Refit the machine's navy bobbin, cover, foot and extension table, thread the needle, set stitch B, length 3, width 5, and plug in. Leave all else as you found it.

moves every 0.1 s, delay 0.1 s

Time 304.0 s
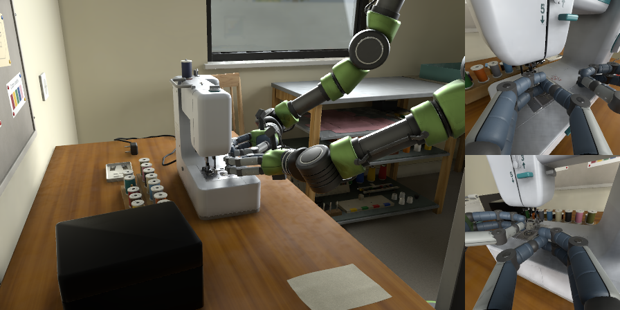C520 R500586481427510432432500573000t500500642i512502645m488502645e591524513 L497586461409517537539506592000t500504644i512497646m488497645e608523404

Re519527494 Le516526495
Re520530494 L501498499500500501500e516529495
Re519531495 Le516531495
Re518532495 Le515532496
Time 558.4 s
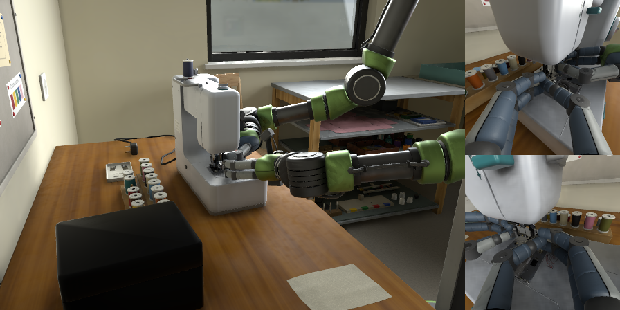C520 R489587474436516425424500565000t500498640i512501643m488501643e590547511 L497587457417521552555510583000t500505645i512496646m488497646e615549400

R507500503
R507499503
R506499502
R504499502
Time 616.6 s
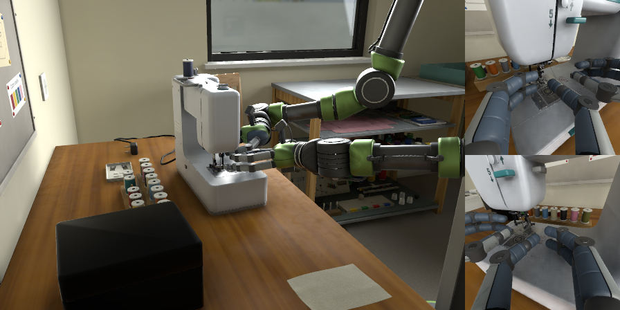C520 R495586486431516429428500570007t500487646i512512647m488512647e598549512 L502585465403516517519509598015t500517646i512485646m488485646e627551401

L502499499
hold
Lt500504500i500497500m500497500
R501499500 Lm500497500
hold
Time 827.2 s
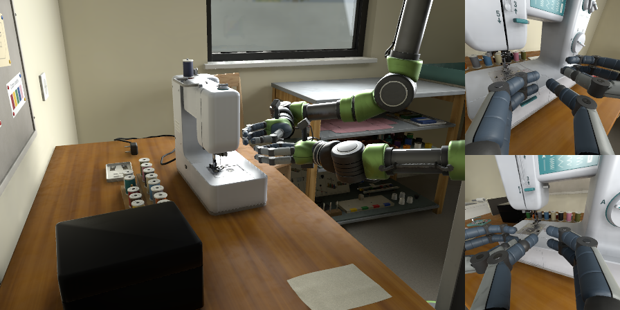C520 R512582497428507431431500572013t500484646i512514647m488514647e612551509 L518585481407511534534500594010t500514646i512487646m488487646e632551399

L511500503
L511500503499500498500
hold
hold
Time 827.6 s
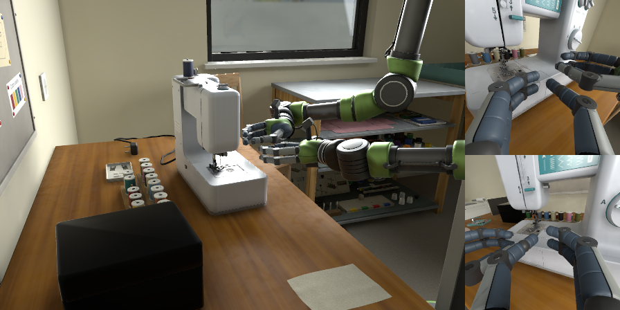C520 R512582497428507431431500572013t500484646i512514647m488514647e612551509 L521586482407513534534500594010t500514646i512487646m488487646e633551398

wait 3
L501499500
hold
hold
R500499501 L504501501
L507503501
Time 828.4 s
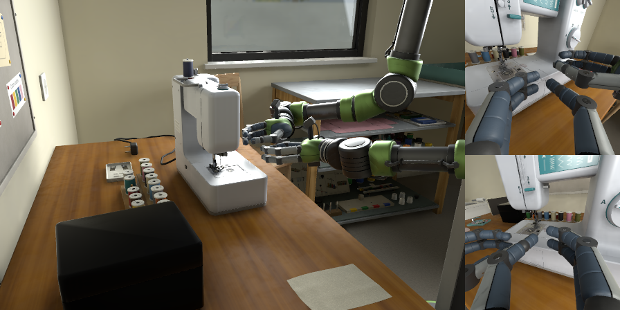C520 R512582497428507431431500572013t500484646i512514647m488514647e612551509 L522585482407514534534501594010t500514646i512487646m488487646e634551398

L509506502501500500500
L510506502
L510505502
L510504500
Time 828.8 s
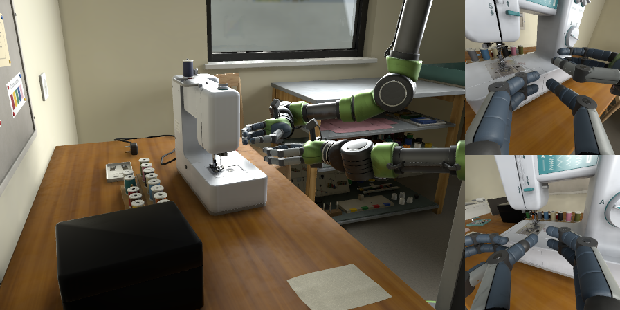C520 R511582498428507431431500572013t500484646i512514647m488514647e611551509 L524587483407514534534500594010t500514646i512487646m488487646e634551397

L510504500
L510503498
L509499490
L507494480t500501500i500499500m500499500
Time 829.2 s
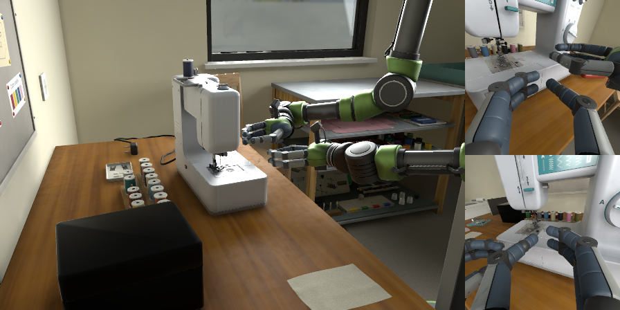C520 R511582498428507431431500572013t500484646i512514647m488514647e611551509 L527588483407514534534500594010t500514646i512487646m488487646e635551396

L501491472
L493490470t500501500m500499500
R505500497 L487490469i500499500
R508500494499501501500 L483490471
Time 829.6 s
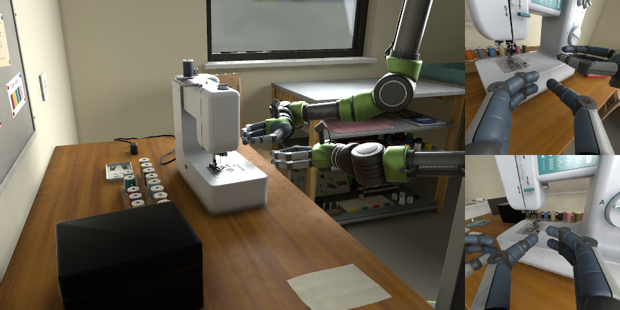C520 R511582498428507431431500572013t500484646i512514647m488514647e611551509 L527587476407514534534500594012t500515646i512486646m488486646e640551393

R511500491 L479493477
R512500490499502502500 L476496485
R512500490 L474499491
R513500490499502501500 L473501494
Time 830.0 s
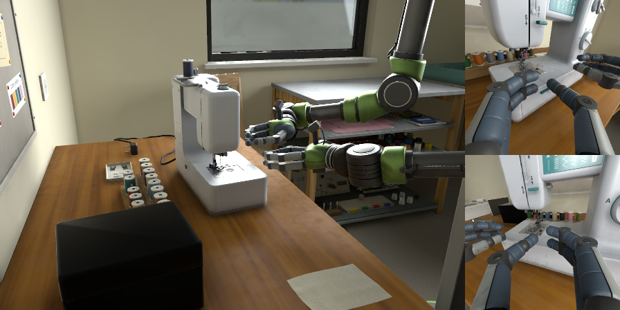C520 R514582495427506432431500573013t500484646i512514647m488514647e614551508 L521584469407514534534500594013t500515646i512485646m488486646e640551394

R512500490499502501500 L473503495
R512500490 L474502496
R509500492499501501500 L482501497
R506500495
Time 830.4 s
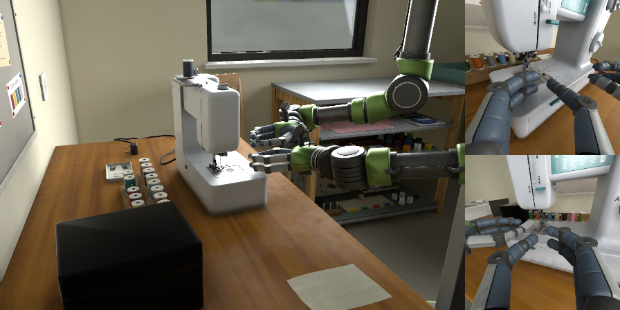C520 R517582492426504433433500574013t500484646i512514647m488514647e619551505 L512585467407514534534500594013t500515646i512485646m488486646e633551398

hold
L500500499
hold
hold
hold
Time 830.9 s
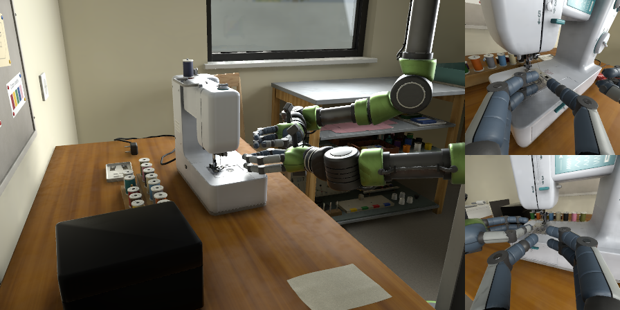C520 R519582491426504433433500575013t500484646i512514647m488514647e621551504 L510585467407514534534500594013t500515646i512485646m488486646e631551398

R501499501 L495500501
R500499502 L490501504
L486501505
L484501507500501501500
R501500500 L486501508
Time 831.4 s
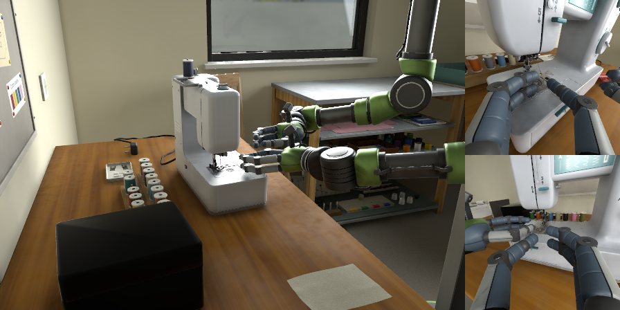C520 R518582492426504433433500575013t500484646i512514647m488514647e620551504 L507586468407514534534500594013t500515646i512485646m488486646e628551400

L489501510500501502500
L493501510
L495500509t500499500
R501499499 L496499508i500501500
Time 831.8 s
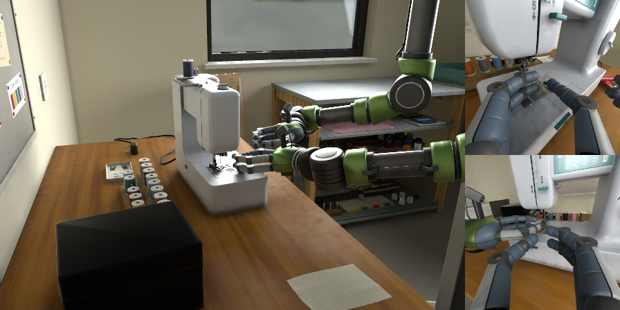C520 R518582492426504433433500575013t500484646i512514647m488514647e620551504 L503586471407513535535500594013t500515646i512485646m488486646e623551402

L497499507i500500501
L498499507i500501500m500501500
L498499506t500497500i500504500m500503500
Lt500497499i500503499m500502500
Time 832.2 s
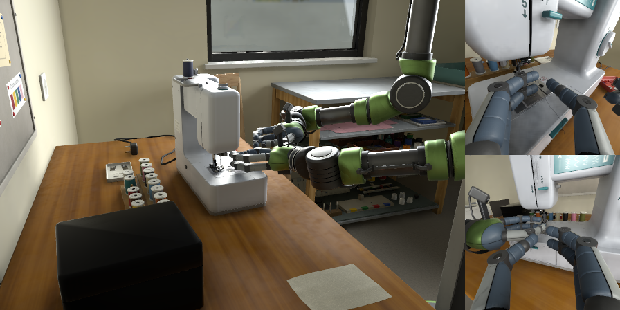C520 R518582492426504433433500575013t500484646i512514647m488514647e620551504 L502586473407512535535500594012t500515646i512486647m488486646e621550403

L499500501t500497500i500503500m500502500
L499500499t500495500i500505500m500504500
L500499497m500504500
R501499499 L502497497t500495500i500505500m500505500
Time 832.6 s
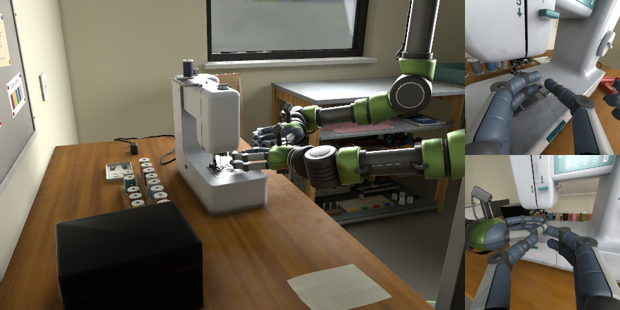C520 R518582492426504433433500575013t500484646i512514647m488514647e620551504 L501586474407512535535500594004t500511645i512490647m488489646e620550404

L505494497t500496500i500505500m500505500
L507493497500500499500t500499500i500501500m500501500
L508492497t500496499i500503499m500503499
L508490497499500498500t500493497i500506498m500505498
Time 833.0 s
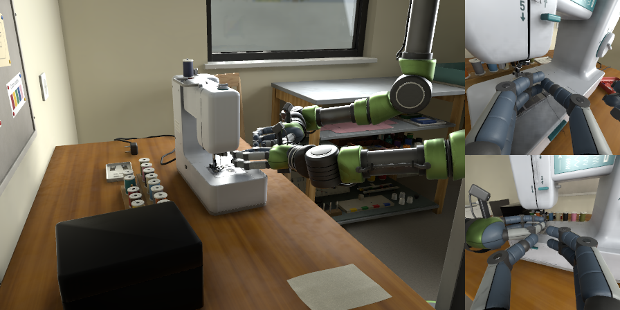C520 R518582492426504433433500575013t500484646i512514647m488514647e620551504 L502585473407513535535500594000t500506646i512495647m488494647e622550403

L509488496t500491496i500507497m500506497
L510487496499499498500
L511486496m500505498
R502499499 L511486496500500498500
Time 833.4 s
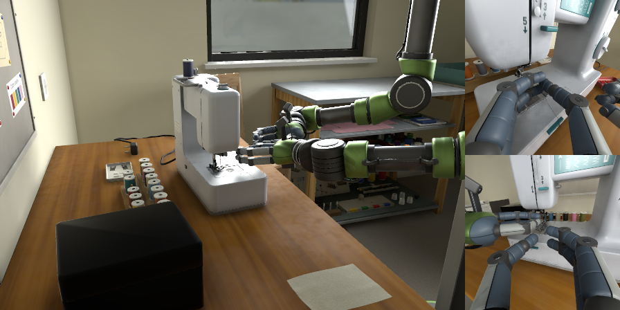C520 R518582491426504433433500575013t500484646i512514647m488514647e620551504 L504582472407515534535500594000t500503645i512496646m488496645e625551401

L511486495500500498500
L509486496
R501500498t500499500i500501500m500501500 L509487496
R501500493498500499500 L508486497
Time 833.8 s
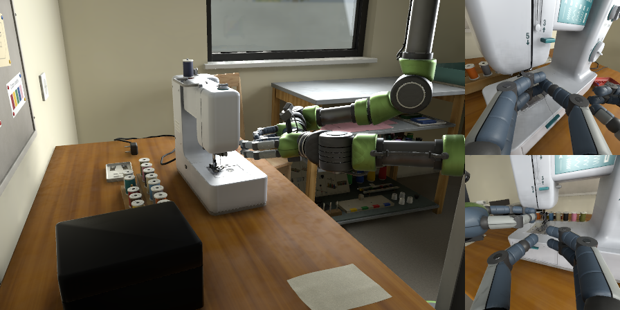C520 R519582491426504433433500575013t500484646i512514647m488514647e621551504 L507578471408517534535500594000t500503644i512496646m488496646e629551399

R502501488496500498500t500498500i500502500m500502500 L507486497
R502502483495501498500 L507486497
R503502481494501497500m500502500 L507487497
R503502480495502497500i500501500 L507487497
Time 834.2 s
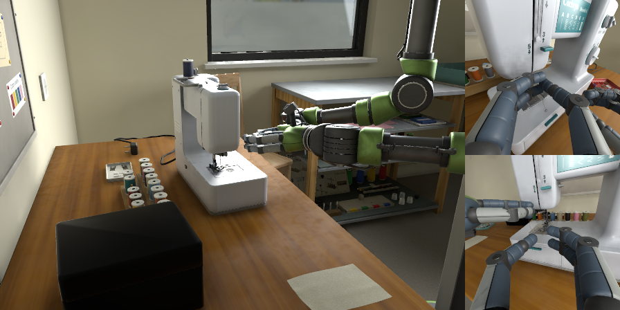C520 R519583489425503433433503575016t500483646i512516647m488516647e621551504 L509574470408517534535500594000t500503644i512496646m488496646e632551398

R503502480494502497500t500499500i500502500 L507487497
R502502480494501497500m500501500 L506490498
R502502480494501497500t500498500m500502500
R502502480494501497500i500501500
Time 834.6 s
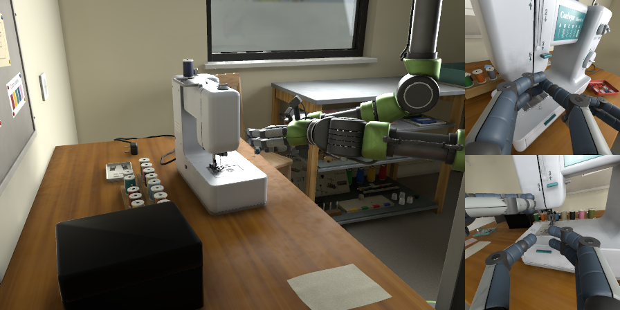C520 R519583483424501435435509575018t500482646i512517647m488517647e624551503 L511571469408517534535500594000t500503644i512496646m488496646e634551397

R502502481495501497500m500501500
R502502486496501498500
R502501492
hold
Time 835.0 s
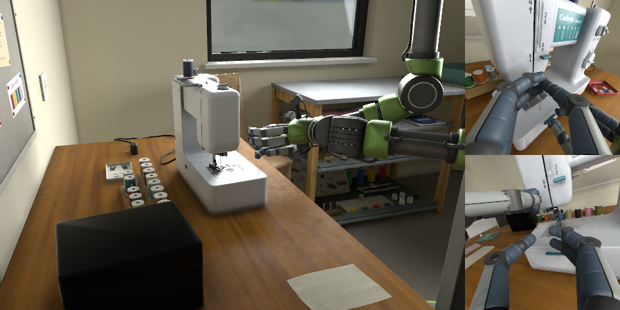C520 R519584477424500435436516575021t500480646i512518647m488519647e626551503 L511570469408517534535500594000t500503644i512496646m488496646e635551397

hold
hold
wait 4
R500498498498499497500 L500499499500505500500
R499497497496499495500t500501500 L500498498500510500500
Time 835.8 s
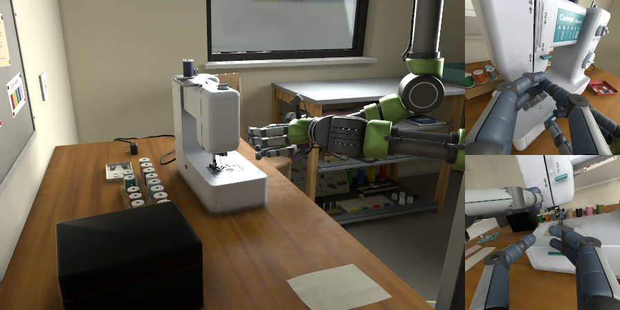C520 R519584476423499436437517575021t500480646i512518647m488519647e626551503 L511570469408517534534500594000t500503644i512496646m488496646e635551397

R498497496494498493500 L500497497500515500500
R497497495493498492500 L501497497500516500500
R497496495493498492500 L501497497500517500500
R497496495493498492500i500499500m500499500 L501497498500517500500
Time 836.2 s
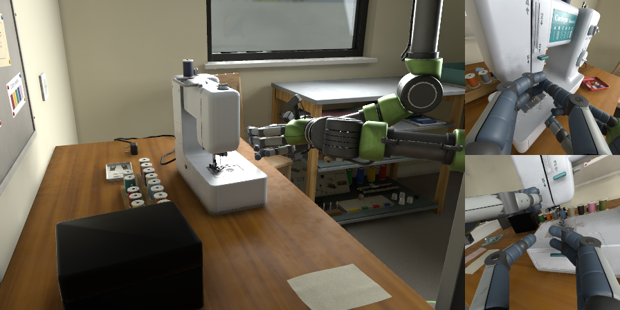C520 R519584475424501434437525573020t500481646i512518647m488519647e625551504 L511570469412517545546500589000t500503644i512496646m488496646e632551398

R498496495493498492500 L501497498500517500500
R497496495493498492500 L501497498499517500500
R497496495493498492500 L500497497499517500500
R497496496493498493500 L500497497500516500500
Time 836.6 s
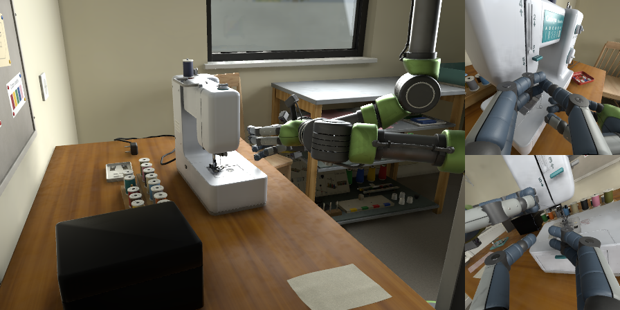C520 R518583473426502433438536570019t500481646i512518647m488518647e624551504 L512569469422517560561500579000t500503644i512496646m488496646e627551399

R497496496493498493500 L500497498500512500500
R498497496493498493500
R499497496495499494500
R500498498
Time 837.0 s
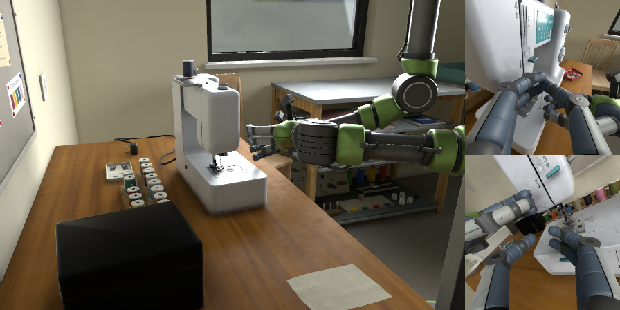C520 R516582472428503431440546565019t500481646i512518647m488518647e622551505 L511568468431518571572500570000t500503644i512496646m488496646e622550400

hold
hold
hold
hold
hold
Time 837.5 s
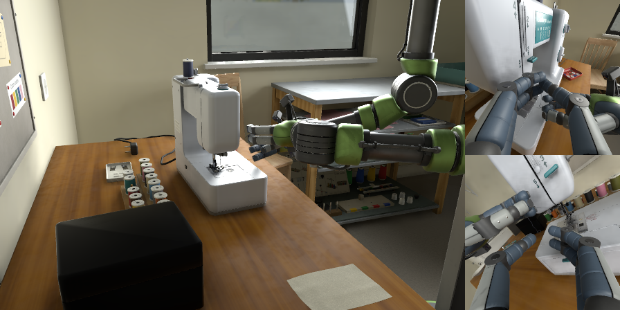C520 R516582472428504431441550564019t500481646i512518647m488518647e622551505 L512568468432518571572500569000t500503644i512496646m488496646e621550400

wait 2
R500499498t500501500i500499500m500499500
R499499496i500499500
R499498495t500505498i500497499m500497499
R499498494t500503500i500498500m500497500
R499498494t500503499i500498499m500498499
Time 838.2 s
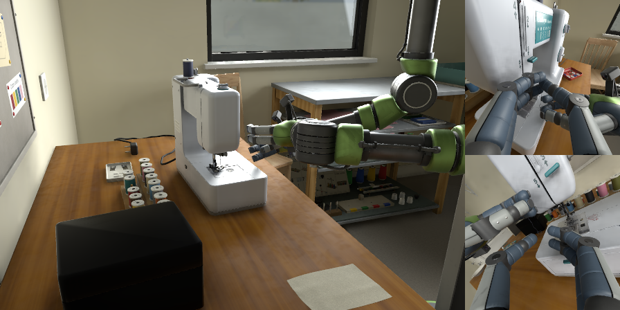C520 R516581471428504431441550564015t500484645i512516646m488516646e622551505 L512568468432518571572500569000t500503644i512496646m488496646e621550400

R499498494t500505498i500496499m500496499
Rt500499500i500499500m500500501
Rt500498501i500500501m500501501
hold
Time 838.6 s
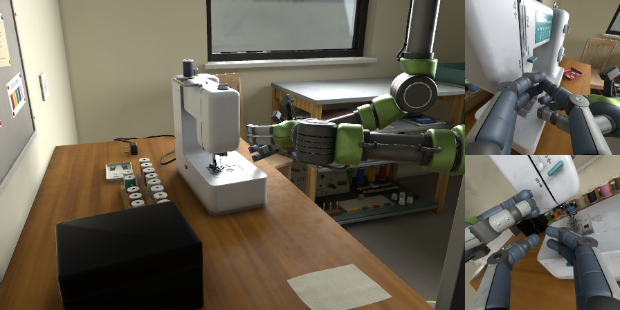C520 R515581469428504431441550564010t500486644i512514646m488514646e622551505 L512568468432518571572500569000t500503644i512496646m488496646e621550400

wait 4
Rt500505500i500495500m500495500
hold
Rt500505500i500495500m500494500
Rt500505500i500495500m500494500
